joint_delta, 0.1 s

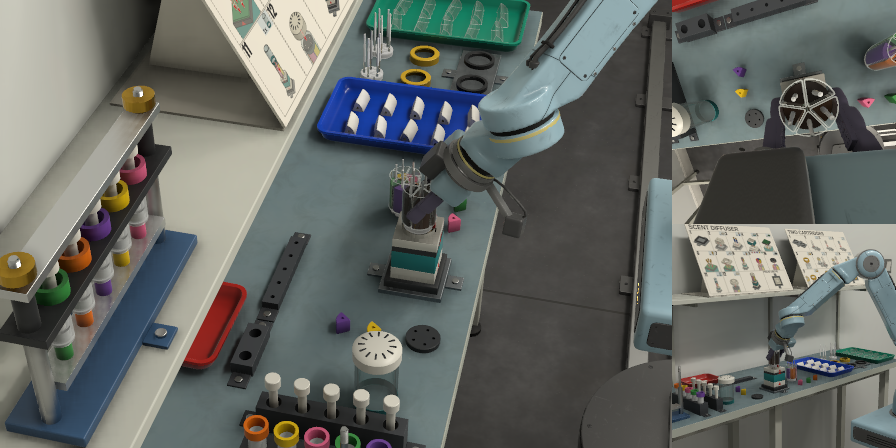R joints -38 21 10 111 -67 40 80, 484 317 133, 58 0 -81, 0 -100 0, 44. Torso joints 399. Camera 310 1399 1001, 19 -75 -63, -97 -25 0

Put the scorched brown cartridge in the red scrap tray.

R505494506489515513474491
